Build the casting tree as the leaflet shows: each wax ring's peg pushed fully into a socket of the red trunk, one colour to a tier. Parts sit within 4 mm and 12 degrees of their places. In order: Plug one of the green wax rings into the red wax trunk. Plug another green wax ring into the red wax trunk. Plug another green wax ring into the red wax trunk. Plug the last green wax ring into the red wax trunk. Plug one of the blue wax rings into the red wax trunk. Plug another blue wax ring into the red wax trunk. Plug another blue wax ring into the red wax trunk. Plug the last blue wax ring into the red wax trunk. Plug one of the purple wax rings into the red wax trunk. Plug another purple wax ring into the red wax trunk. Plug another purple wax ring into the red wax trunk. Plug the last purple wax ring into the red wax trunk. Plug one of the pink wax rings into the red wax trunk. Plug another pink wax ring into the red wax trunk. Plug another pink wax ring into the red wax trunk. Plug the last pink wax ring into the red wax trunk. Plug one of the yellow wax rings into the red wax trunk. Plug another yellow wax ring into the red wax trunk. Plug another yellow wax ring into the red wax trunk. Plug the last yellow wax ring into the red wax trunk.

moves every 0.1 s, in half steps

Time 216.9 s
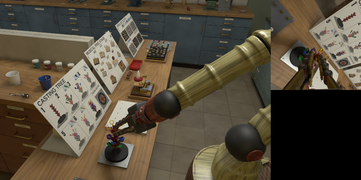C533 R484643400444572540462435566012e614542383

R518454478498500501540
R523454478498500501540
R526458477500500500540
R528462475500500500540
R516456478499500498540
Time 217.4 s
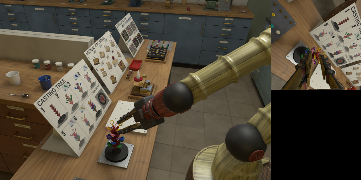C533 R490631393443572539463435566025e623542387

R504450486499500498540
R498458492500500500540
R501476496500500500540
R504488499500500500540
R504494501500500500540
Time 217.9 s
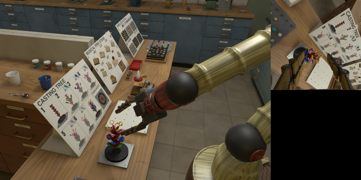C533 R490623391444573539462435566069e625541388

R503496501500500500540
R503496501500500500540
R503496501500500500540
R503498501498500501537
hold
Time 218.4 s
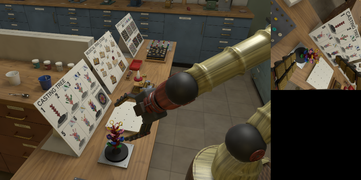C533 R490623390444573539462435566113e625541388

hold
hold
hold
hold
hold
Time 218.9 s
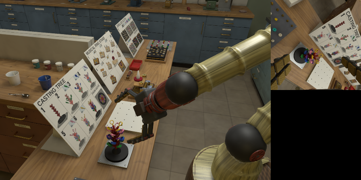C533 R490624391444573539462435566132e625541388

hold
hold
hold
hold
hold
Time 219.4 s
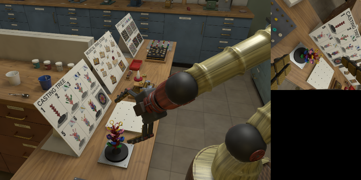C533 R490624391444573539462435566132e625541388

done
